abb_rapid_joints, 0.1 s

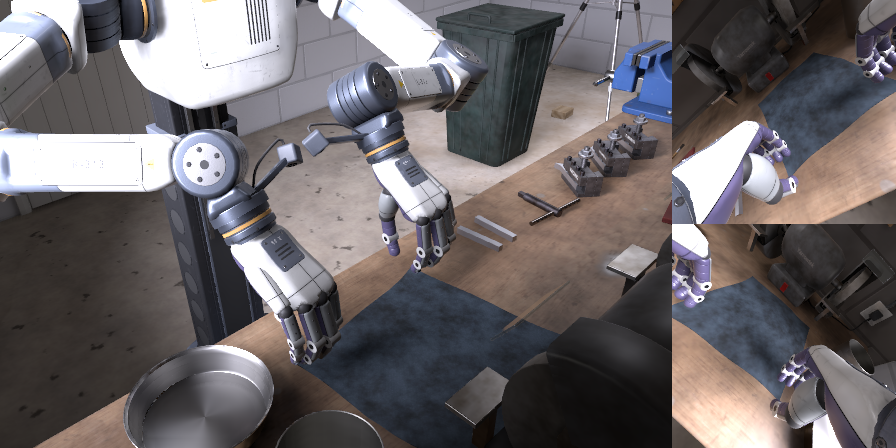R joints 67 57 -77 106 54 -61 43, 574 -240 915, -6 -1 -100, 98 19 -6, 27, tips 15 26 124, 21 68 125, 4 68 125, -12 69 122, -27 71 109. L joints 61 11 -72 95 29 -95 73, 551 -41 916, -6 0 -100, -100 -3 6, 29, tips 15 -25 124, 21 -69 126, 4 -68 125, -12 -69 122, -28 -71 109. Torso joints 711. Base. Camera 989 -529 1371, -65 54 -52, 66 75 -5
T_ROB_R: MoveAbsJ [67.0,56.8,-77.0,106.0,53.9,-61.1,43.4], vmax, fine, tool0;
T_ROB_R: g_MoveTo 27.4;
T_ROB_R: Set_thumb [15.0,25.6,124.3];
T_ROB_R: Set_index [20.9,67.7,125.4];
T_ROB_R: Set_middle [4.1,68.3,125.0];
T_ROB_R: Set_ring [-12.4,69.0,121.8];
T_ROB_R: Set_little [-27.3,70.6,109.5];
T_ROB_L: MoveAbsJ [60.9,10.9,-71.8,95.5,28.9,-94.8,72.7], vmax, fine, tool0;
T_ROB_L: g_MoveTo 28.5;
T_ROB_L: Set_thumb [15.0,-24.9,124.4];
T_ROB_L: Set_index [20.9,-68.7,126.0];
T_ROB_L: Set_middle [4.1,-68.2,125.0];
T_ROB_L: Set_ring [-12.4,-68.9,121.7];
T_ROB_L: Set_little [-27.7,-70.8,109.2];
Set_torso [710.6];
Set_base [0.0,0.0,0.0];

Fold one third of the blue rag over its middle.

T_ROB_R: MoveAbsJ [66.4,56.6,-77.1,105.4,53.7,-60.2,43.0], vmax, fine, tool0;
T_ROB_R: Set_thumb [15.1,25.8,124.4];
T_ROB_R: Set_index [20.9,68.2,125.3];
T_ROB_R: Set_middle [4.1,68.4,124.9];
T_ROB_R: Set_ring [-12.5,69.1,121.8];
T_ROB_L: MoveAbsJ [60.2,11.1,-71.8,95.2,28.5,-94.2,73.1], vmax, fine, tool0;
T_ROB_L: g_MoveTo 28.4;
T_ROB_L: Set_thumb [15.2,-24.9,124.4];
T_ROB_L: Set_index [20.9,-68.4,125.3];
T_ROB_L: Set_middle [4.1,-67.4,124.9];
T_ROB_L: Set_ring [-12.4,-68.8,121.7];
T_ROB_L: Set_little [-27.6,-71.0,109.3];
Set_base [0.0,0.2,0.0];
